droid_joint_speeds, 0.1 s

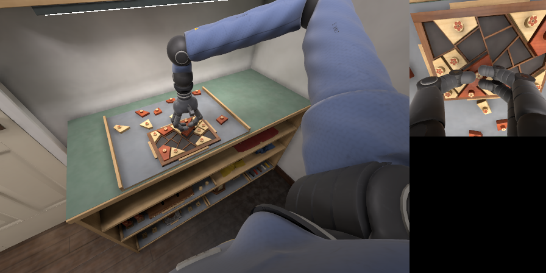R joints 113 47 -118 119 -73 8 78, 666 -267 892, 1 1 -100, 15 99 1, 4, tips 0 -15 158, 15 10 160, -15 12 161. Torso joints 617. Base. Camera 125 -47 1433, 59 -35 -73, -51 -86 0

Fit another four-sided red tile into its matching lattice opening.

[0.00, 0.00, 0.00, 0.01, 0.00, -0.01, 0.01, 1.00, 0.000, 0.000, 0.000, 0.000, 0.000, 0.000, 0.000, 0.000, 0.000, -0.001, 0.000, 0.000, 0.00]
